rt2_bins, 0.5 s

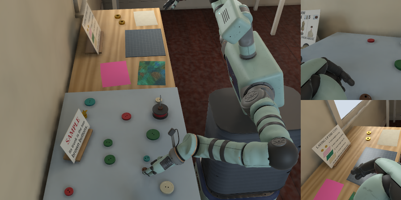R 402 -343 327, 74 41 -54, 24 -90 -36, 81, tips 13 -10 103, 18 89 104, 3 90 105. L 547 371 36, 48 -43 -77, -66 -75 0, 23, tips 12 -15 105, 13 -64 106, 5 -37 62. Base. Camera 579 1051 994, -4 -74 -67, -100 7 -1

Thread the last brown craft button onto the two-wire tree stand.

0 128 128 128 128 128 128 0 128 128 128 128 128 128 128 128 128 133 123 121 128 128 128 183 128 128 128 128 128 128 128 128 128 128 128 128
